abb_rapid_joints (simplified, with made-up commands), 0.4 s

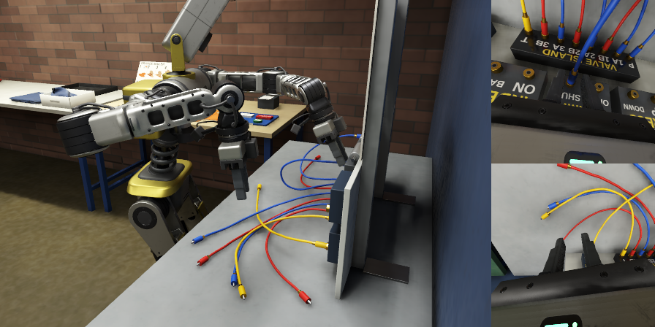R joints 71 101 -56 120 98 -94 21, 315 -432 206, 13 1 -99, 0 100 1, 29. L joints 92 -12 -85 57 67 -78 56, 550 -150 182, 45 -13 -88, 26 96 0, 28. Torso joints 426. Base. Camera 446 -1173 569, -15 92 -37, 99 16 -1
T_ROB_R: MoveAbsJ [70.7,100.7,-55.9,120.1,98.3,-93.9,21.3], v10, fine, tool0;
T_ROB_R: g_MoveTo 28.5;
T_ROB_L: MoveAbsJ [92.2,-12.4,-85.2,57.1,66.6,-78.3,55.7], v10, fine, tool0;
T_ROB_L: g_MoveTo 28.1;
Set_torso [425.9];
Set_base [0.0,0.0,0.0];

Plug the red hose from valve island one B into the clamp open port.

T_ROB_R: MoveAbsJ [70.7,100.6,-55.9,120.1,98.2,-93.8,21.3], v10, fine, tool0;
T_ROB_L: MoveAbsJ [98.0,-7.3,-83.5,73.3,69.1,-89.4,73.5], v200, fine, tool0;
